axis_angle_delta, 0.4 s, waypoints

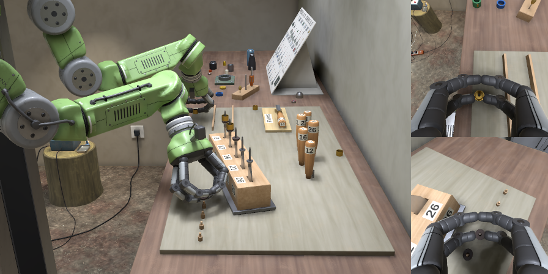R 407 -121 41, 37 -53 -77, -82 -57 0, 0, tips 18 -8 131, 18 4 131, -18 15 130, -18 -14 131. L 333 470 40, 0 53 -85, 100 0 0, 0, tips 18 8 131, 18 -4 131, -18 -14 130, -18 14 131. Base. Camera 472 -993 535, -7 92 -38, 100 6 -3

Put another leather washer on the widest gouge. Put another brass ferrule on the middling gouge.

right position: 0.0 0.0 0.4; rotation: 0.84 0.51 -0.19 0.4; thumb: 0.0 0.1 -0.1; index: 0.0 -0.4 -0.2; middle: 0.0 -0.3 -0.1; ring: 0.0 0.3 -0.2
left position: 0.0 0.0 0.0; rotation: -0.13 -0.33 -0.93 0.4; thumb: 0.0 -0.2 -0.1; index: 0.0 0.3 -0.3; middle: 0.0 0.4 -0.2; ring: 0.0 -0.4 -0.2
base: -0.1 0.0 0.0
